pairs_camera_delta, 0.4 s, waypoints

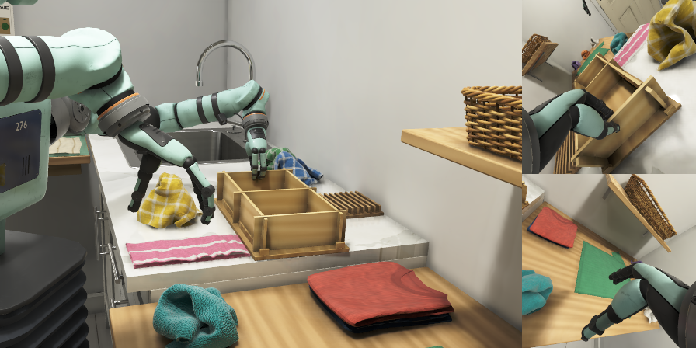R -115 45 719, -4 96 27, 97 10 -21, 81, tips 13 -10 103, 18 89 104, 3 90 105. L -14 3 1375, -3 97 24, -28 -24 93, 0, tips 12 -33 104, 17 -45 105, 2 -46 105. Base. Camera 443, 3 -96 -27

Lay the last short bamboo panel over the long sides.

R: position x=+1 y=+0 z=+1 | L: position x=+1 y=-1 z=+1 rotation rx=+0.0 ry=+0.0 rz=+0.2 thumb thumb_x=+4 thumb_y=-32 thumb_z=-18 index index_x=-1 index_y=+20 index_z=-11 middle middle_x=+2 middle_y=+11 middle_z=-6 | base forward=+0 left=+0 turn_left=+0.0
